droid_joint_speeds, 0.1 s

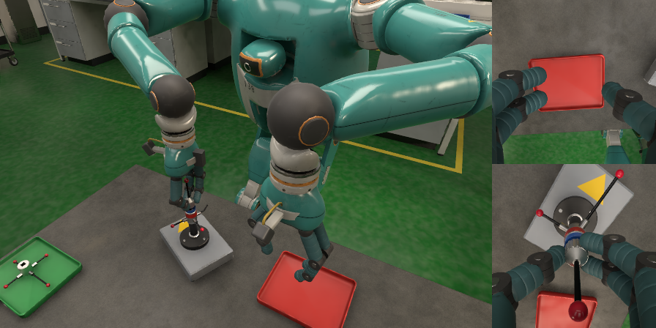R joints 106 22 -86 72 -88 78 52, 503 58 156, 0 0 -100, -94 -34 0, 10, tips 0 -14 145, 12 13 146, -12 13 146. L joints 87 71 -66 87 -89 87 -54, 546 318 216, 1 0 -100, 0 -100 0, 47, tips 0 33 146, 12 -31 147, -12 -31 147. Torso joints 443. Base. Camera 826 458 613, -64 -49 -59, -61 80 -1

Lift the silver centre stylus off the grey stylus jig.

[-0.01, 0.00, 0.03, 0.03, -0.04, 0.01, -2.05, 1.00, 0.000, -0.012, 0.001, 0.000, 0.011, 0.000, 0.000, 0.010, 0.000, 0.00, 0.00, 0.00, 0.01, 0.00, 0.00, 0.00, 0.62, 0.000, 0.000, 0.000, 0.000, 0.000, 0.000, 0.000, 0.000, 0.000, 0.000, 0.000, 0.000, 0.00]
